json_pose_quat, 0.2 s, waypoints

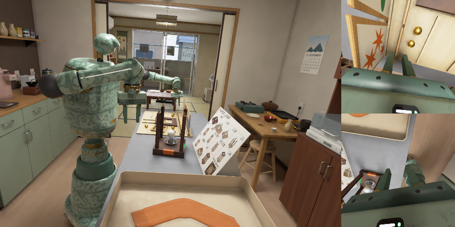R 419 -418 1120, 0 0 -100, -86 -51 0, 40. L 512 568 950, 13 0 -99, -98 -17 -13, 22. Base. Camera 679 -1164 1405, -12 95 -30, 99 15 7
{"right": {"position": [0.419, -0.418, 1.120], "rotation": [0.000, -0.870, 0.493, 0.000], "gripper": 0.040}, "left": {"position": [0.512, 0.568, 0.950], "rotation": [0.043, -0.764, 0.642, -0.048], "gripper": 0.022}, "base": [0.000, 0.000, 0.000]}

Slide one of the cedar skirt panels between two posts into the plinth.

{"right": {"position": [0.419, -0.418, 1.121], "rotation": [-0.003, -0.870, 0.493, -0.001]}, "left": {"position": [0.517, 0.566, 0.918]}}
